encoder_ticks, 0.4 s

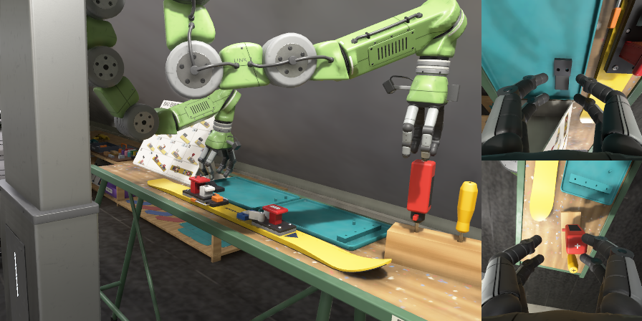R joints 34 5 81 27 116 153 66, 474 -464 1111, -2 2 -100, 96 27 -1, 61, tips 18 -38 146, 18 39 146, -18 39 146, -18 -39 146. L joints -3 1 23 83 117 137 128, 488 221 922, 0 18 -98, -100 0 0, 42, tips 18 29 147, 18 -29 147, -18 -29 146, -18 29 147. Torso joints 833. Base. Camera -359 -856 1249, 65 73 -20, 75 -66 4
2438,2105,2969,2360,3369,3785,2803,61,18,-38,146,18,39,146,-18,39,146,-18,-39,146,2015,2057,2314,2997,3382,3609,3504,42,18,29,147,18,-29,147,-18,-29,146,-18,29,147,833,0,0,2048

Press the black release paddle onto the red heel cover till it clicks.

2438,2109,2981,2347,3361,3794,2795,61,18,-39,146,18,39,146,-18,39,146,-18,-39,146,2017,2070,2272,2994,3425,3552,3548,43,18,29,147,18,-29,147,-18,-29,146,-18,29,146,827,0,0,2048
